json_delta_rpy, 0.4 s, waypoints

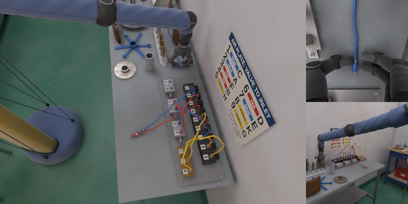R 459 -1088 -2, -2 0 -100, 26 -97 -1, 19, tips 0 -22 158, 15 19 159, -15 20 159. Base. Camera -395 -1091 1041, 46 11 -88, 20 -98 -1

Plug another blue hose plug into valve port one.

{"arm": {"position": {"x": -1.0, "y": 1.2, "z": -3.0}, "rotation": {"roll": 0.2, "pitch": 0.1, "yaw": 0.0}, "grip": 0.05, "thumb": {"thumb_x": 0.0, "thumb_y": 6.9, "thumb_z": 0.5}, "index": {"index_x": 0.0, "index_y": -5.5, "index_z": 0.5}, "middle": {"middle_x": 0.0, "middle_y": -6.8, "middle_z": 0.6}}}
